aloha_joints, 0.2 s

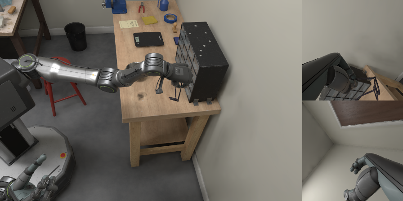R joints 55 6 107 15 -29 113, 725 -63 460, 19 75 64, 90 -39 19, 61, tips 18 16 148, 28 94 149, 8 95 149, -12 48 78, -25 47 71. L joints 82 40 54 -13 -103 6, 801 590 301, -12 39 -91, -79 -60 -15, 0, tips 18 -45 148, 19 -64 150, 8 -53 79, -12 -49 71, -26 -48 64. Torso joints 503. Camera 1079 -109 1094, -33 53 -78, 81 59 6
[1.427, 0.704, 0.937, -0.231, -1.798, 0.107, 0.00, 0.018, -0.045, 0.148, 0.019, -0.064, 0.150, 0.008, -0.053, 0.079, -0.012, -0.049, 0.071, -0.026, -0.048, 0.064, 0.956, 0.108, 1.870, 0.265, -0.500, 1.980, 0.53, 0.018, 0.016, 0.148, 0.028, 0.094, 0.149, 0.008, 0.095, 0.149, -0.012, 0.048, 0.078, -0.025, 0.047, 0.071, 0.503]

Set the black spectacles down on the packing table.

[1.308, 0.774, 1.007, -0.199, -1.799, 0.135, 0.00, 0.018, -0.049, 0.146, 0.020, -0.058, 0.148, 0.008, -0.052, 0.079, -0.012, -0.049, 0.071, -0.025, -0.048, 0.064, 0.956, 0.108, 1.870, 0.263, -0.499, 1.982, 0.53, 0.018, 0.017, 0.148, 0.028, 0.095, 0.149, 0.008, 0.095, 0.149, -0.012, 0.048, 0.078, -0.025, 0.047, 0.071, 0.503]
